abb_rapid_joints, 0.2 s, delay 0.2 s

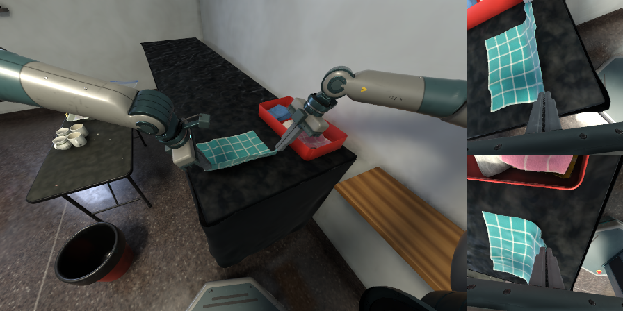R joints 99 57 -97 113 -75 68 -54, 566 -224 103, 7 38 -92, -95 -27 -18, 1. L joints 114 32 -113 131 81 -53 20, 505 43 103, 23 -31 -92, -97 -18 -18, 2. Torso joints 547. Base. Head -6 46. Camera 135 -9 524, 69 -7 -72, -10 -100 0
T_ROB_R: MoveAbsJ [99.2,56.9,-97.3,112.9,-75.4,67.8,-54.3], vmax, fine, tool0;
T_ROB_R: g_MoveTo 1.4;
T_ROB_L: MoveAbsJ [113.7,32.4,-112.9,130.5,81.3,-53.4,19.9], vmax, fine, tool0;
T_ROB_L: g_MoveTo 2.0;
Set_torso [547.5];
Set_base [0.0,0.0,0.0];
Set_head [-5.7,45.8];

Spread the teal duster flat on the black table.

T_ROB_R: MoveAbsJ [99.8,57.2,-100.2,117.1,-77.6,70.3,-59.8], vmax, fine, tool0;
T_ROB_R: g_MoveTo 0.0;
T_ROB_L: MoveAbsJ [113.2,28.7,-114.3,131.7,84.4,-54.0,12.5], vmax, fine, tool0;
T_ROB_L: g_MoveTo 0.0;
Set_base [0.1,-0.1,0.0];
